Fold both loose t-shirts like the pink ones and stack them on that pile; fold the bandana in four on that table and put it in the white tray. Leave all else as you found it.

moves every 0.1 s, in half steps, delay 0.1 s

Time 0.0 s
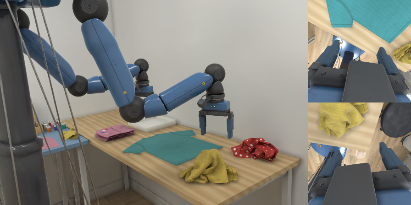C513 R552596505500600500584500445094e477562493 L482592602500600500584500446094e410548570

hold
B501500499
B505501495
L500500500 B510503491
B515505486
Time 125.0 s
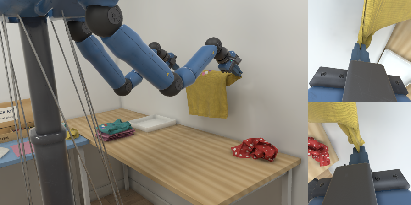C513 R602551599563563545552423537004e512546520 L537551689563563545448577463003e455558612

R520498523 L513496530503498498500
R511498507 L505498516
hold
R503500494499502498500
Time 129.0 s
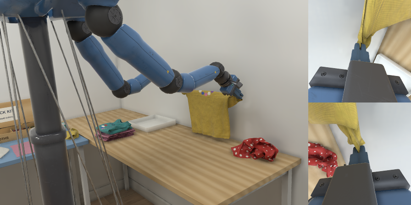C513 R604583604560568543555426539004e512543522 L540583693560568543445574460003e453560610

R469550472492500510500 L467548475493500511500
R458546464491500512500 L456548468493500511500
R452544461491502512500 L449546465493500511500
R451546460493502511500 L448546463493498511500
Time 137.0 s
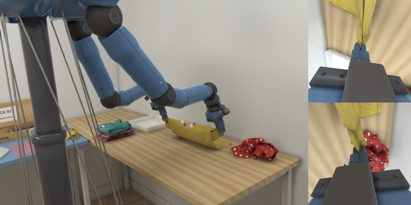C513 R574620584527594519577467555004e504554516 L508621668527594519424533445003e440570596

R456550465485500518500 L454548469486500520500
R455548466483500519500 L454548469486500520500
R455548466486502520500 L456548468488500519500
R457548467486502520500 L457546470488500519500
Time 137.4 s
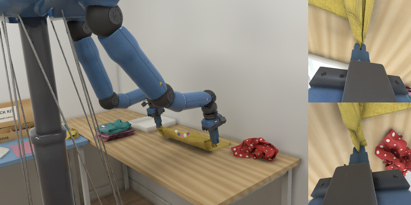C513 R565632577513599508580484557004e503555515 L498632661513599509420516442003e439571595

R462544471487500517500 L463542473489500516500
R470538476489500513500 L469538479490500515500
R478530483493500509500 L476530484493500511500
R487520489497500506500 L485520490497500506500
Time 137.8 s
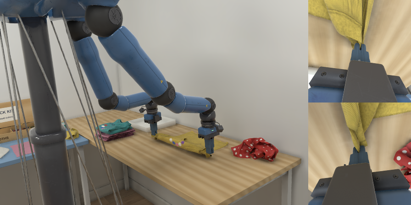C513 R557640571503600501582497558004e504553517 L491640656502600502419503441003e438571594

R491510493498500504500 L492510495
hold
hold
hold
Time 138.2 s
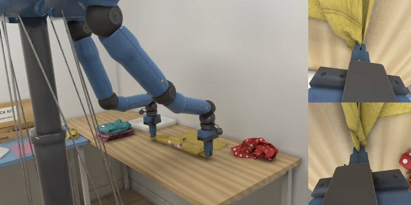C513 R555643570500600499582501558004e505553517 L489643654500600500419500441003e438571594

L498500501
R500502500 L500502500
R498506504 L502504496498502501500
R495506508 L505506492
R493506509502498499500 L505508492
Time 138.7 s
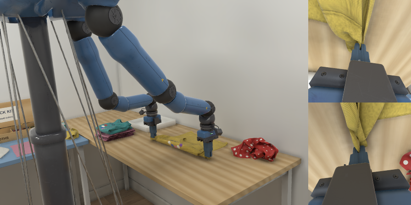C513 R555644570500600499582501558004e505552518 L490644654500600500419499442003e438571594

R495506508 L503508494
hold
hold
hold
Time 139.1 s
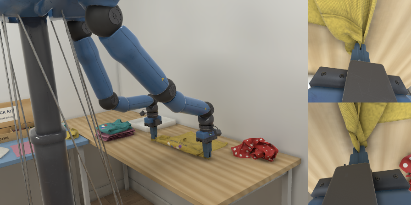C513 R554645572500600500581500559004e505551519 L490645653499600500419499442003e439571594

R499500498500500500526 L500500500500500500527
hold
R500500500
hold
hold
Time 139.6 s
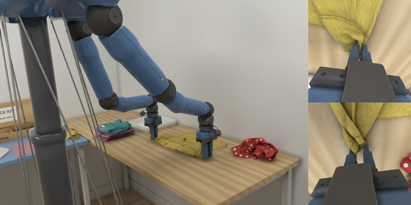C513 R554645571500600500581500559027e505551519 L490645653500600500419499442017e439571594

hold
R501494497500500500506 L498494501500500500506
R503484494 L496484505
R507470491499500503505 L495470508499500498506
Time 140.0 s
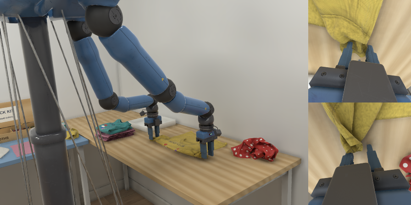C513 R554645572500600500581500559036e505552519 L490645653499600500419499442036e439571594

R507452496 L498452508
R508442502500500500503 L506440506502500499500
R512438512 L515436505
R512444521 L522444506500500500503
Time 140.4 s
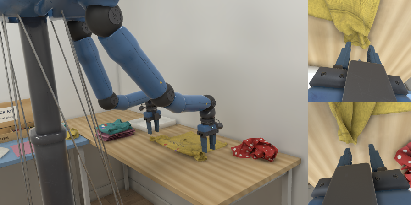C513 R556635571500600500581500559044e503555515 L490635655501600500419500442042e438571594

R512462523 L528464504
R508482525 L531482501497500499500
R499492531502500499500 L534494494
R492496537502500496500 L540496488496500498500
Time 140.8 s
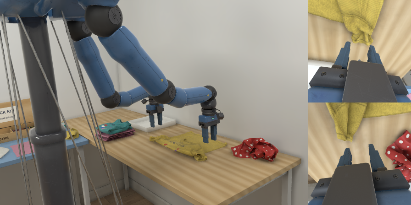C513 R558627576500600500581501558044e505551519 L496626655501600499419500442045e441570596

R485498541 L544498481
R482496548503500498500 L550498475496500498500
R477498555503500498500 L556498469496500498500
R474500557 L559498465496500498500
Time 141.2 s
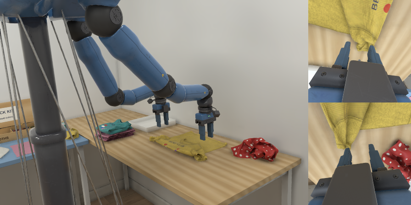C513 R556626585502600501581498559044e505547525 L506626651502600497419500442045e447568598

R473498556501500497500 L557500466496500498500
R475498548 L548500472
R483498531502500499500 L530498480499500498500
R489498521e509446532 L520498486
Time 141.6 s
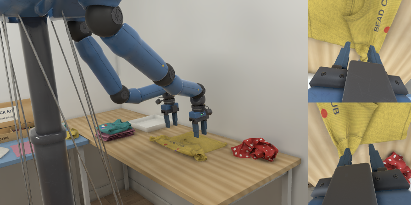C513 R550626597503600502581496558044e506535535 L518626644503600495419499442045e453565598

R490498511502500499500e514434536 L514498489499500498500
R493496504
R497498499
hold
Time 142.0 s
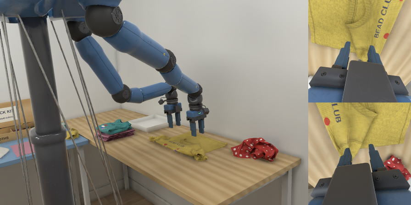C513 R548626600504600503581495558044e508524542 L521626642504600494419500442045e455564598

hold
hold
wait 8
B501501501
B505506508
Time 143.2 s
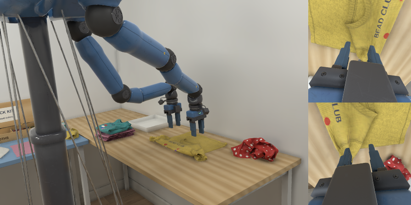C513 R548626600504600503581495558044e508523542 L521626642504600494419500442045e454564598

B511515520
B517525532
B522532539
B524535543
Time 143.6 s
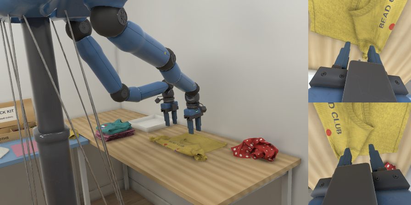C513 R544625612503600504578495563044e508523554 L515625653504600495422500437045e451564607

B524534542
B520529537
B514520527
B507510515
